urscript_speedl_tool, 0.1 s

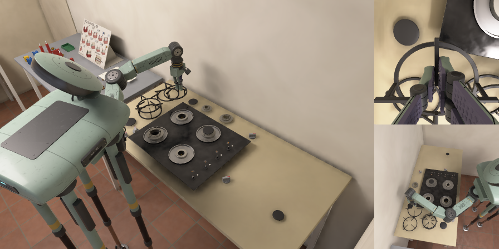R -124 997 1464, -1 100 1, -57 0 -82, 4. Base. Camera 1972, -5 66 75, 100 8 0

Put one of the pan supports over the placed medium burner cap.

speedl(in_tool([0.214, 0.116, -0.001, 0.02, -0.01, -0.38]), a=5)
rq_move(254)
set_base([0.000, 0.000, 0.00])
